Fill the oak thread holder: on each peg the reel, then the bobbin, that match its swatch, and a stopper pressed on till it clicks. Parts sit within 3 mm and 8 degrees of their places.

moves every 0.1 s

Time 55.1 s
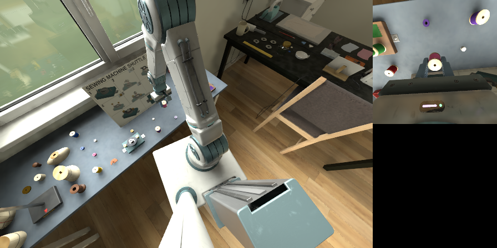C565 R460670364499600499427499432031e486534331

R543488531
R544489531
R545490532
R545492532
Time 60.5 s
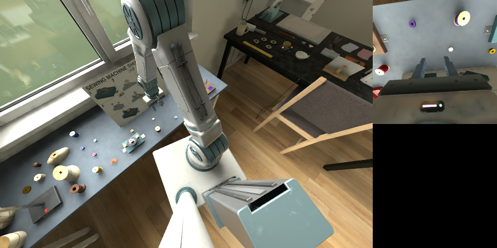C565 R452668356501600500427501432044e481533325

R456503468
R456504467
R456504467
R456504468
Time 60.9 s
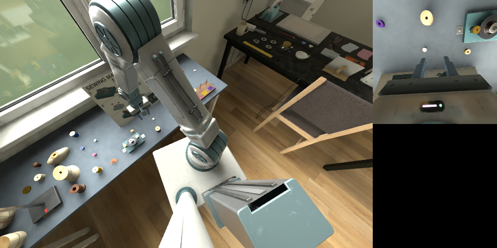C565 R431670340501600501427501432044e469535317

R456504468
R456504467499500501500
R456505467
R456505468
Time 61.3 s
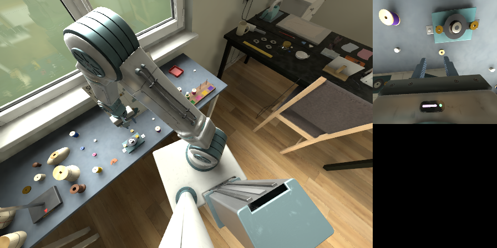C565 R412672326500600500426500432044e458539309

R456505467
R456505467
R457505468
R457505468
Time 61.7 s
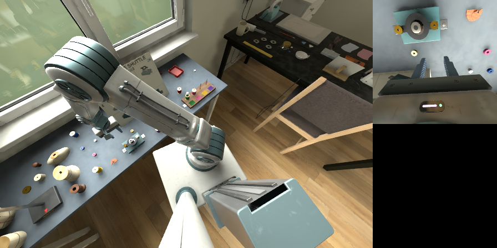C565 R393674312500600500427500432044e448546300

R457506468
R456506468
R456506468
R457506468
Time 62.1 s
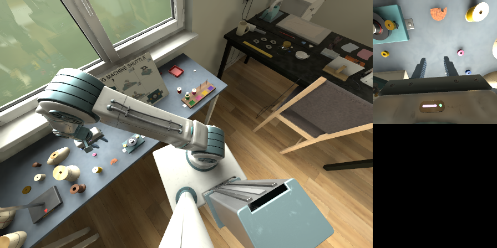C565 R376676300500600500426500432044e438556292

R461506471
R466505474
R475503481
R483502488
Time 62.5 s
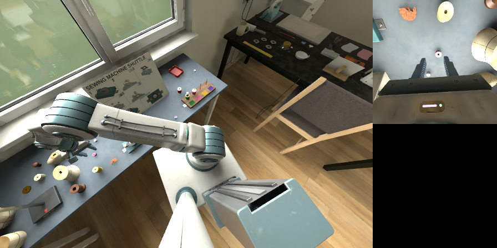C565 R361679288500600500426501432044e432567286

R492501494
hold
hold
hold
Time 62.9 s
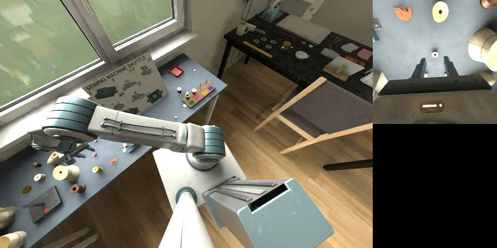C565 R360679287500600500427500432044e431569284

hold
hold
R500511501
R499523501
R499527501
